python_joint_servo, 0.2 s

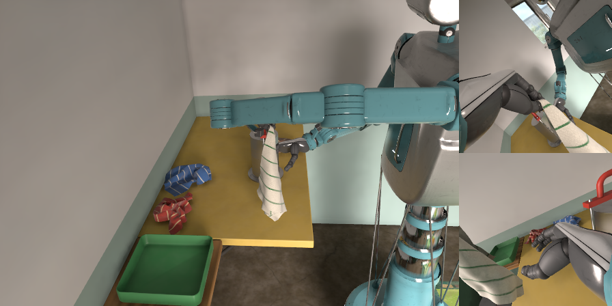R joints 12 28 -41 109 -7 -29 111, 483 -48 181, 35 85 -39, 92 -39 0, 47, tips 15 15 125, 21 78 125, 4 78 125. L joints 103 18 -119 44 3 92 77, 502 76 392, -25 -47 -85, 39 75 -53, 0, tips 13 -40 125, 24 -47 125, 4 -48 126. Torso joints 391. Base. Camera 447 1077 865, 15 -86 -48, -99 -13 -8
right.servo_j([0.216, 0.486, -0.709, 1.897, -0.115, -0.507, 1.933])
right.gripper.move(0.047)
right.move_thumb(0.015, 0.015, 0.125)
right.move_index(0.021, 0.078, 0.125)
right.move_middle(0.004, 0.078, 0.125)
left.servo_j([1.803, 0.322, -2.085, 0.770, 0.060, 1.608, 1.347])
left.gripper.move(0.000)
left.move_thumb(0.013, -0.040, 0.125)
left.move_index(0.024, -0.047, 0.125)
left.move_middle(0.004, -0.048, 0.126)
torso.move(0.391)
base.move(0.000, 0.000, 0.000)

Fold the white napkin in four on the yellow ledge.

right.servo_j([0.379, 0.441, -0.795, 1.765, -0.024, -0.469, 1.913])
right.gripper.move(0.055)
right.move_thumb(0.015, 0.012, 0.125)
right.move_index(0.021, 0.082, 0.125)
right.move_middle(0.004, 0.082, 0.125)
left.servo_j([1.803, 0.323, -2.085, 0.772, 0.061, 1.608, 1.348])
left.move_thumb(0.017, -0.059, 0.118)
left.move_index(0.020, -0.037, 0.120)
left.move_middle(0.005, -0.041, 0.122)
